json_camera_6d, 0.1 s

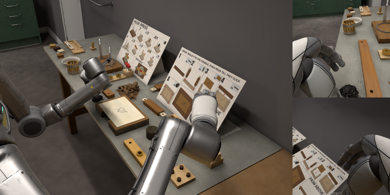R 164 48 848, 17 24 96, 18 -96 20, 55, tips 13 15 134, 25 87 135, 6 87 135, -11 87 131. L -247 -70 1382, 25 53 81, 79 38 -48, 64, tips 12 -11 134, 26 -91 135, 7 -91 135, -11 -44 71. Base. Camera 791, 0 -85 -53
{"right": {"position": [0.164, 0.048, 0.848], "rotation": [-0.968, -0.134, 0.210, 0.178, -0.963, 0.204], "gripper": 0.055, "thumb": [0.013, 0.015, 0.134], "index": [0.025, 0.087, 0.135], "middle": [0.006, 0.087, 0.135], "ring": [-0.011, 0.087, 0.131]}, "left": {"position": [-0.247, -0.070, 1.382], "rotation": [0.562, -0.760, 0.327, 0.790, 0.376, -0.484], "gripper": 0.064, "thumb": [0.012, -0.011, 0.134], "index": [0.026, -0.091, 0.135], "middle": [0.007, -0.091, 0.135], "ring": [-0.011, -0.044, 0.071]}, "base": [0.000, 0.000, 0.000]}

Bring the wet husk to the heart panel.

{"right": {"position": [0.165, 0.048, 0.848], "rotation": [-0.968, -0.136, 0.210, 0.179, -0.962, 0.204], "gripper": 0.055, "thumb": [0.013, 0.015, 0.134], "index": [0.025, 0.087, 0.135], "middle": [0.006, 0.086, 0.135], "ring": [-0.011, 0.088, 0.131]}, "left": {"position": [-0.247, -0.047, 1.395], "rotation": [0.562, -0.758, 0.330, 0.790, 0.375, -0.485], "gripper": 0.064, "thumb": [0.012, -0.010, 0.134], "index": [0.026, -0.091, 0.135], "middle": [0.006, -0.091, 0.135], "ring": [-0.011, -0.044, 0.071]}, "base": [0.000, 0.000, 0.000]}
